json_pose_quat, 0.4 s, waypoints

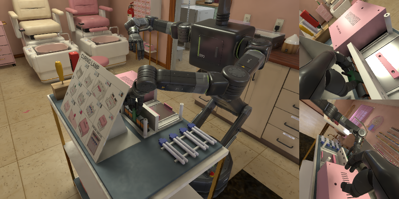R 373 -236 204, 19 38 -91, 40 81 43, 33, tips 15 23 124, 24 71 126, 6 71 125, -10 40 66, -21 39 60. L 586 24 90, -1 0 -100, 4 100 0, 21, tips 15 -29 124, 25 -65 125, 7 -65 125, -10 -43 56, -22 -42 51. Base. Camera 979 609 577, -53 -66 -53, -79 62 2
{"right": {"position": [0.373, -0.236, 0.204], "rotation": [0.050, 0.223, 0.950, 0.212], "gripper": 0.033, "thumb": [0.015, 0.023, 0.124], "index": [0.024, 0.071, 0.126], "middle": [0.006, 0.071, 0.125], "ring": [-0.010, 0.040, 0.066], "little": [-0.021, 0.039, 0.060]}, "left": {"position": [0.586, 0.024, 0.090], "rotation": [0.004, -0.018, -1.000, 0.002], "gripper": 0.021, "thumb": [0.015, -0.029, 0.124], "index": [0.025, -0.065, 0.125], "middle": [0.007, -0.065, 0.125], "ring": [-0.010, -0.043, 0.056], "little": [-0.022, -0.042, 0.051]}, "base": [0.000, 0.000, 0.000]}

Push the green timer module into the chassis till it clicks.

{"right": {"thumb": [0.015, 0.024, 0.125], "little": [-0.021, 0.039, 0.059]}, "left": {"position": [0.585, 0.025, 0.071], "rotation": [0.005, -0.018, -1.000, 0.001], "gripper": 0.007, "thumb": [0.020, -0.068, 0.105], "index": [0.021, -0.045, 0.118], "middle": [0.006, -0.045, 0.116], "ring": [-0.011, -0.043, 0.055], "little": [-0.021, -0.041, 0.052]}}
